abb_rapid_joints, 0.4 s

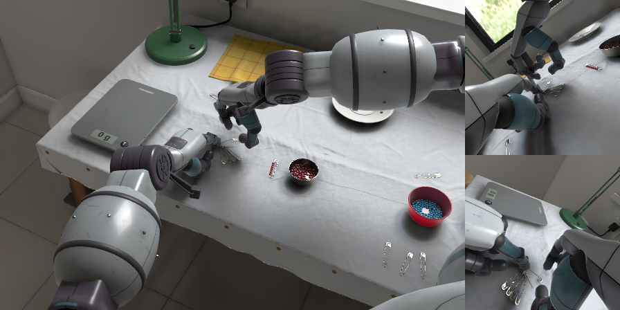R joints 9 88 15 112 53 -58 62, 653 -588 26, 0 4 -100, 88 -48 -2, 19, tips 24 31 133, 26 85 135, 9 54 93. L joints 108 -8 -87 64 86 -36 -19, 699 -476 -12, 2 -26 -96, -11 96 -27, 0, tips 44 -95 117, 40 -142 147, 8 -50 80. Torso joints 290. Camera 283 187 877, 30 -61 -73, -89 -45 1
T_ROB_R: MoveAbsJ [9.2,88.1,15.5,112.2,53.3,-58.4,62.4], vmax, fine, tool0;
T_ROB_R: g_MoveTo 18.8;
T_ROB_R: Set_thumb [24.4,30.7,133.1];
T_ROB_R: Set_index [25.6,85.3,135.4];
T_ROB_R: Set_middle [8.8,54.4,93.3];
T_ROB_L: MoveAbsJ [107.6,-8.4,-87.1,64.5,86.4,-36.4,-18.6], vmax, fine, tool0;
T_ROB_L: g_MoveTo 0.0;
T_ROB_L: Set_thumb [44.2,-95.5,117.4];
T_ROB_L: Set_index [40.4,-141.5,147.3];
T_ROB_L: Set_middle [7.5,-49.7,80.0];
Set_torso [289.8];

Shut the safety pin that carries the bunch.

T_ROB_R: MoveAbsJ [8.6,89.8,14.5,111.8,53.7,-56.5,63.1], vmax, fine, tool0;
T_ROB_R: g_MoveTo 16.0;
T_ROB_R: Set_thumb [24.4,31.6,133.1];
T_ROB_R: Set_index [25.6,83.8,135.5];
T_ROB_R: Set_middle [8.8,54.4,93.4];
T_ROB_L: MoveAbsJ [107.8,-9.1,-87.8,63.4,86.3,-37.5,-18.4], vmax, fine, tool0;
T_ROB_L: Set_thumb [44.6,-95.6,117.3];
T_ROB_L: Set_index [39.0,-126.6,153.0];
T_ROB_L: Set_middle [7.5,-49.7,79.9];
